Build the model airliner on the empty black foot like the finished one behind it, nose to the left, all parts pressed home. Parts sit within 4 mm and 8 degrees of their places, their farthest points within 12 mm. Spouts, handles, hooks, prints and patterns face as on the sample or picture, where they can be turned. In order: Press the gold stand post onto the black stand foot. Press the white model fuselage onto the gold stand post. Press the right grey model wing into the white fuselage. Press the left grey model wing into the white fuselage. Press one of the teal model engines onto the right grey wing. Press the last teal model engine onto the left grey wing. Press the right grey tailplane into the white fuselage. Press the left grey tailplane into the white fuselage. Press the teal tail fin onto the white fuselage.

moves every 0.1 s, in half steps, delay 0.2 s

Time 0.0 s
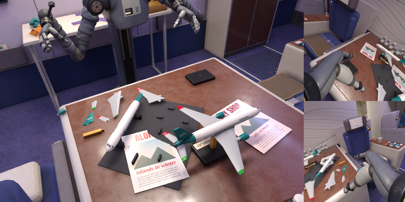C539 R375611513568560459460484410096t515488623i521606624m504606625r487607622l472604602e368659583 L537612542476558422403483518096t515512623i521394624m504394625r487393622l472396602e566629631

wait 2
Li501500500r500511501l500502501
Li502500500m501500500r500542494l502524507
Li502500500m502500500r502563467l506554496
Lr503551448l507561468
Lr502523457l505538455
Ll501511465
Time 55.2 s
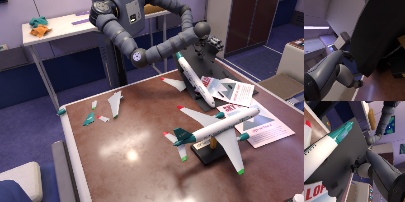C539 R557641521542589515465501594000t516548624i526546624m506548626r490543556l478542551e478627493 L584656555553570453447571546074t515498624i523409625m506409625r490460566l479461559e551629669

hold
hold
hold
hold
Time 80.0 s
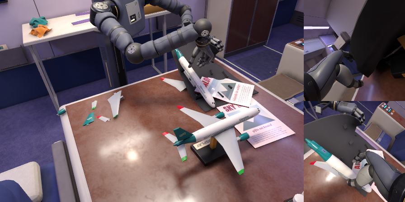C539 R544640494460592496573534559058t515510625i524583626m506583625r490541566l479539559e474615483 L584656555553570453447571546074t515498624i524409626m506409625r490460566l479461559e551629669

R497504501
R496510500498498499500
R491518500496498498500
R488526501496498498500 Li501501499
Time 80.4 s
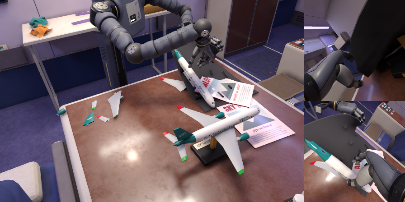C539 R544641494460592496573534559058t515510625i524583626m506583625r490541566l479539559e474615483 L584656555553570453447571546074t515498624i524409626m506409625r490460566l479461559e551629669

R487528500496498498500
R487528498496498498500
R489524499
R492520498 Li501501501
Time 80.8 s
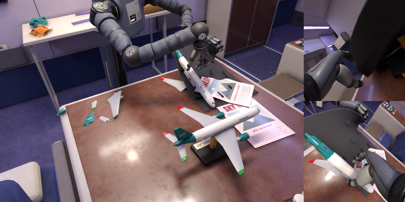C539 R542645494462592493572534560058t515510625i524583626m506583625r490541566l479539559e471618482 L584656555553570453447571546074t515498624i524409625m506409625r490460566l479461559e551629669

R494514499
R496508500
R498504499
hold
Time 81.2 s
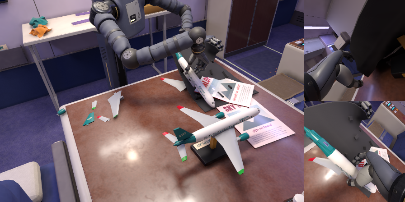C539 R540650494462592492572535560058t515510625i524583626m506583625r490541566l479539559e468621481 L584656555553570453447571546075t515498624i524408625m506409625r490460566l479461559e551629669

hold
hold
hold
hold
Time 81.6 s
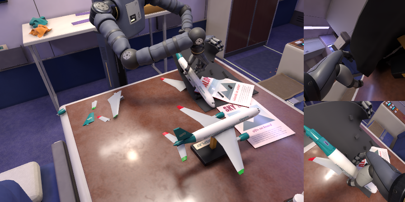C539 R540650494462592492572535560058t515510625i524583626m506583625r490541566l479539559e468621481 L584656555553570453447571546075t515498624i524408625m506409625r490460566l479461559e551629669

Li500502501
Rt500505500i500496500m500495500
hold
Ri500496500m500495500
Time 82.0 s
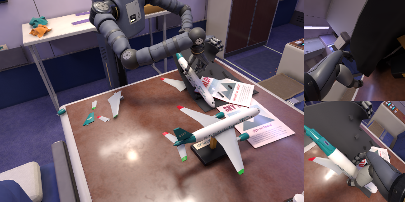C539 R540650494462592492572535560058t515510625i524583626m506583625r490541566l479539559e468621481 L584656555553570453447571546075t515498624i524408625m506409625r490460566l479461559e551629669

Rt500504500i500495500m500495500 Li501502500
Rt500504500i500495500m500495500
Rt500504500i500494500m500495500
Rt500504500i500494500m500495500
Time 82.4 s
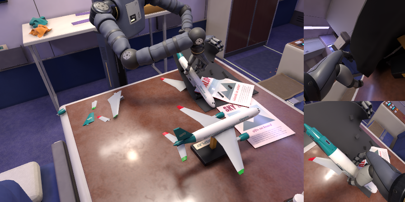C539 R540650494462592492572535560048t515515625i524578626m506577625r490541566l479539559e468621481 L584656555553570453447571546074t515498624i523409626m506409625r490460566l479461559e551629669

Rt500504500i500493500m500495500
Rt500505500i500493500m500495500 Li501501500
R500500500t500500499i500498499m500495500
Rt500504499i500496499m500499499
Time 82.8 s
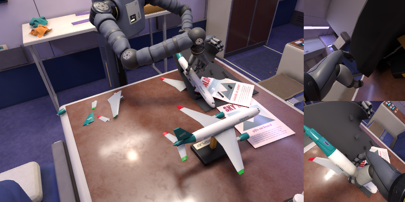C539 R540650494462592492572535560037t515519625i524571626m506571625r490541566l479539559e468621481 L584656555553570453447571546074t515498624i524409626m506409625r490460566l479461559e551629669

Rt501519496i499489497m500493497r500500499l500501499
Rt503533491i498483496m500488495r500500497l501500497
Rt504538487i497480494m499484494
Ri497479493r500500497l501500497
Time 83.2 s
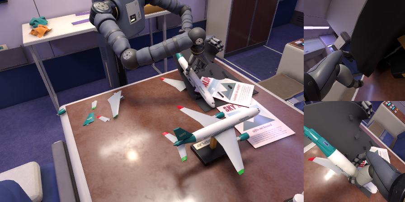C539 R540650494462592492572535560034t515520624i524569626m506569625r490541566l479539559e468621481 L584657555553570453447571546074t515498624i524409626m506409625r490460566l479461559e551629669

R498498499t504537486i497477492m499483493r500500497 Li501501499
R496494498l500500498
R495490497r500500497l500500498
R493484496
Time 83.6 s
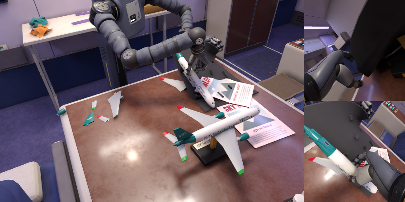C539 R540650494462592492572535560032t515522624i523570626m506568625r490540562l479539555e468621481 L584656555553570453447571546074t515498624i524409625m506409625r490460566l479461559e551629669

R491478496r500501497l500501498 Li500501501
R489476495
R489478495e494486490
R490480497r499501498l500501499e493482488
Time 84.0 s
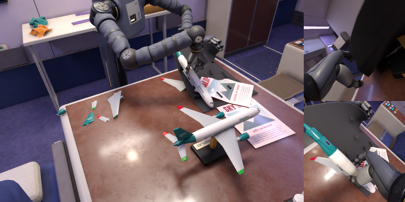C539 R539647493462592492572535560032t515522624i523570626m506568625r490540559l479539553e467620481 L584657555553570453447571546075t515498624i524408625m506409625r490460566l479461559e551629669

R494484499e493480488
R496488498e495484491 L498500499
hold
hold
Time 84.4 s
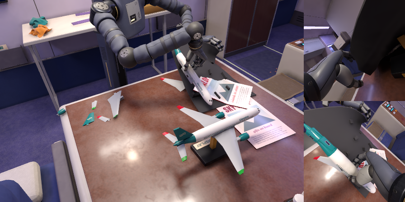C539 R537644492462592492572535560032t515522624i523570626m506568625r490542556l478541552e466617478 L584657555553570453447571546075t515498624i523408625m506409625r490460566l479461559e551629669

Rr500501499l500501499
hold
R497498501 Li501502501
R496498503
hold
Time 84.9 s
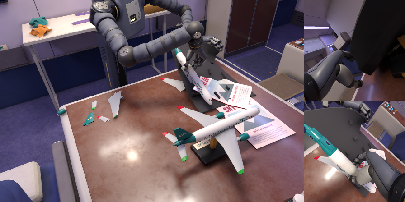C539 R537643492462592492572535560032t515522624i523570626m506568625r490543556l478542551e465616478 L584657555553570453447571546074t515498624i523409625m506409625r490460566l479461559e551629669

hold
Li501501500
Li501501499
hold
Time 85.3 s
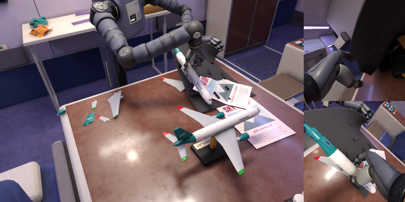C539 R536643492462592492572535560032t515522624i523570626m506568625r490543555l478542550e465616478 L584657555553570453447571546074t515498624i524410626m506409625r490460566l479461559e551629669

hold
Li501500500
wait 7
Li500500501
hold
hold
hold
hold
Li500502500
hold
Li501502499
hold
hold
R492498498
R485496495
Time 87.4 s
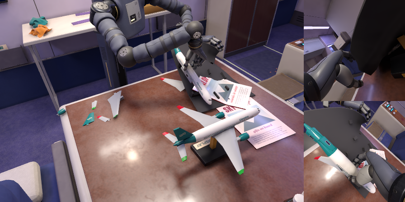C539 R536643492462592492572535560032t515522624i523570626m506568625r490543555l478542551e465616478 L584657555553570453447571546074t515498624i524409625m506409625r490460566l479461559e551629669

R471496490
R461494488 Li500500501
R453494486e453494477
R450494484e446486473
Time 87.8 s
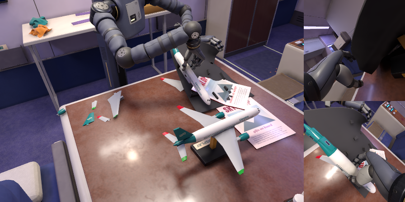C539 R534643491462592492572535560032t515522624i523570626m506568625r490543555l478542550e462616476 L584657555553570453447571546074t515498624i524409625m506409625r490460566l479461559e551629669

R446494482e447486476
R445494484 Li501501500
R447492485
R450492484 Li500499500
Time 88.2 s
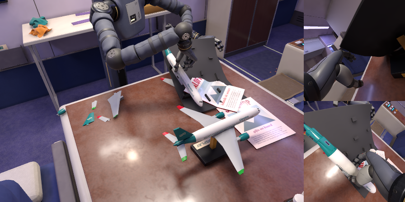C539 R523642488462592492572535560032t515522624i523570626m506568625r490543555l478542550e452615471 L584657555553571453447571547074t515498624i524409626m506409625r490460566l479461559e551629669

R453494486
R458494486
R469494491
R480496495
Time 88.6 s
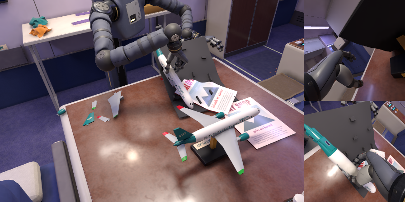C539 R512641484462592492572535560032t515522624i523570626m506568625r490543555l478542550e441614468 L584657555553571453447571547074t515498624i524409626m506409625r490460566l479461559e551629669

R490496497
hold
hold
hold
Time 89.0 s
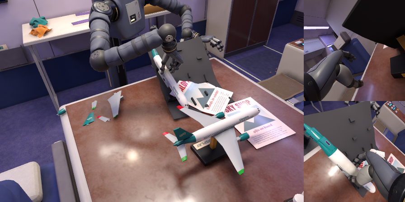C539 R508640482462592492572535560032t515522624i523570626m506568625r490543555l478542550e436614468 L584657555553571453447571547075t515498624i524408626m506409625r490460566l479461559e551629669

hold
hold
hold
hold
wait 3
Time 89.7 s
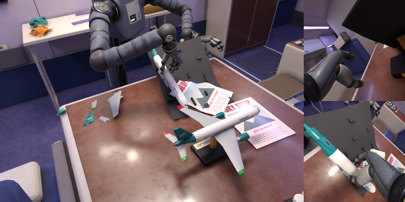C539 R508640482462592492572535560031t515523624i523570626m506568625r490543555l478542550e436613468 L584657555553571453447571547075t515498624i524408626m506409625r490460566l479461559e551629669

R494498499
R487498496
R474496489
R463496484
R456496480
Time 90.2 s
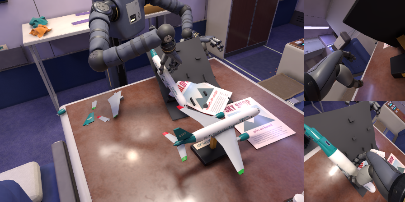C539 R506640482462592492572535560031t514523624i523570626m506568625r490543555l478542550e435613467 L584657555553571453447571547075t515498624i524408626m506409625r490460566l479461559e551629669

R454496480
R453496479
R453494479
R453494479
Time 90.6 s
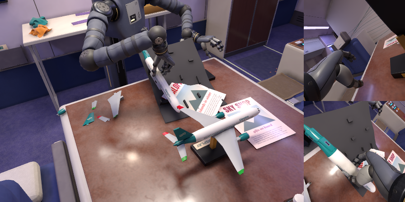C539 R497640477462592492572535560031t514523624i524570626m506568625r490543555l478542550e426612466 L584657555553571453447571547075t515498624i524408626m506409625r490460566l479461559e551629669

R453496477
R453496479
R454494480
R456494480
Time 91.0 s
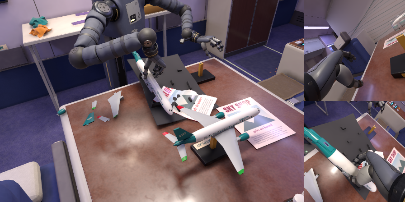C539 R487640472462592492572535560031t514523624i524570626m506568625r490543555l478542550e415608466 L584657555553571453447571547075t515498624i524408626m506409625r490460566l479461559e551629669

R461496483
R470496488
R482496491t507536486m500483494
R493496496
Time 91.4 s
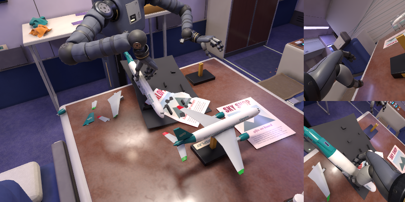C539 R478639468462592492572535560031t514523624i524570626m506568625r490543555l478542550e406603467 L584657555553571453447571547075t515498624i524408626m506409625r490460566l479461559e551629669

hold
R499498502
hold
hold
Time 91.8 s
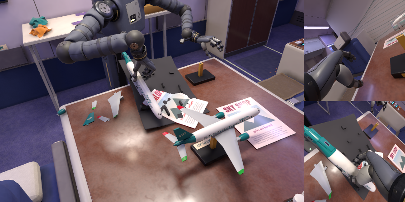C539 R476639467462592492572535560031t514523624i524570626m507569626r490543555l478542550e403602468 L584657555553571453447571547075t515498624i524408626m506409625r490460566l479461559e551629669

R496498500500504500500
R492498498500508500500
R484498496501512498500
R479498496501518498500
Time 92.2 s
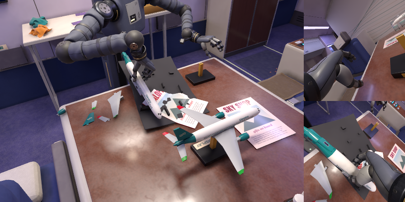C539 R475639467462592493573535559031t514523624i524570626m507569626r490543555l478542550e403601468 L584657555553571453447571547075t515498624i524408626m506409625r490460566l479461559e551629669

R474498494500522500500
R472498493500524500500t508536486i497476492m499481492
R474500494501526498500
R476500495501526498500
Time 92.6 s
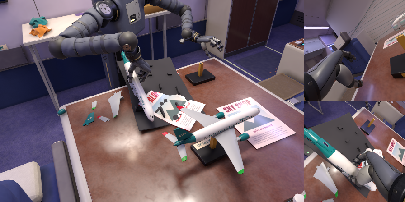C539 R471640466461592498580535549031t514523624i524570626m507569626r490543555l478542550e397596470 L584657555553571453447571547075t515498624i524408626m506409625r490460566l479461559e551629669

R482498496500526500500
R489498495500526500500
R496498496500528500500
R497498496500528500500
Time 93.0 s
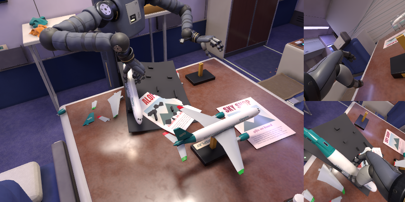C539 R466640465461592505588535533031t515523624i524570626m507569626r490543555l478542550e389588473 L584657555553571453447571547075t515498624i524408626m506409625r490460566l479461559e551629669

R496496498501528498500
R497496496501528498500
R497498496498528499500
R497498496498528499500t508536487m498481492
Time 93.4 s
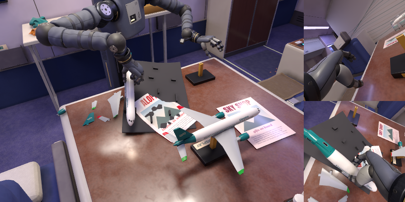C539 R466640465463592513593535515031t515523624i524570626m507569626r490543555l478542550e386583474 L584657555553571453447571547075t515498624i524408626m506409625r490460566l479461559e551629669

R497496496500526500500
R496496498501524498500
R498498499499518497500
R498498499498512499500
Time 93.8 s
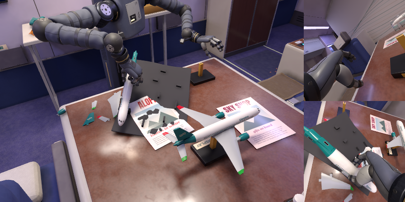C539 R465640464466592520594535497031t515523624i524570626m507569626r490543555l478542550e384579476 L584657555553571453447571547075t515498624i524408626m506409625r490460566l479461559e551629669

hold
hold
hold
hold
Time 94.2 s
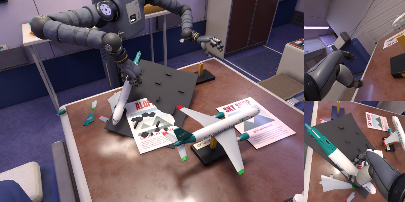C539 R465640464468592522593535490031t517523624i524570626m506568626r490543555l478542550e382577477 L584657555553571453447571547075t515498624i524408626m506409625r490460566l479461559e551629669

R502496501
hold
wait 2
R500498496
R500500491497500501500
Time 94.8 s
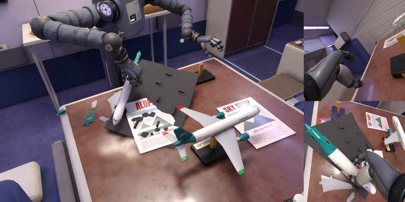C539 R465640464468592522593535490031t517523624i524570626m506568626r490543555l478542550e383577477 L584657555553571453447571547075t515498624i524408626m506409625r490460566l479461559e551629669

R498506481495500502500
R497510474491500500500
R495512469490500502500t505536487
R496512467489500504500
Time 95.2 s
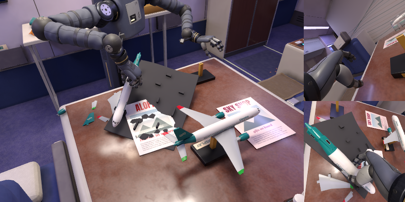C539 R465641461467592519593536489031t517523624i524570626m506568626r490543555l478542550e383578477 L584657555553571453447571547075t515498624i524408626m506409625r490460566l479461559e551629669

R496512467488500501500
R495514464488500501500
R495514466487500503500
R496512467487500503500
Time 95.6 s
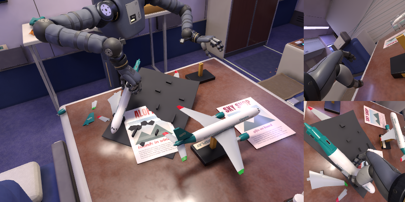C539 R464645454465593512592536487031t516523624i524570626m506568626r490543555l478542550e384580476 L584657555553571453447571547075t515498624i524408626m506409625r490460566l479461559e551629669

R498514468487500503500
R497516470487500503500
R497516474487500503500
R497518479486498502500
